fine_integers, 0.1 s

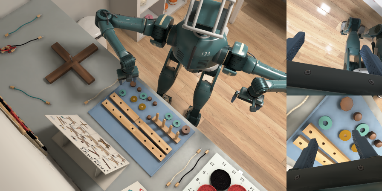R 347 -280 947, -2 -4 -100, -64 77 -1, 68. L 248 343 1030, -1 0 -100, 0 -100 0, 110. Base. Camera 1051 101 2370, -42 -17 -89, -42 91 3
34712,-27967,94739,10613,-29226,411,6773,24820,34274,102989,31383,10,-153,11000,0,0,0

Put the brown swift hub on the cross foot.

35646,-22662,95139,12749,-28351,319,6773,24816,34269,102976,31376,5,-160,11000,-17,-8,-1
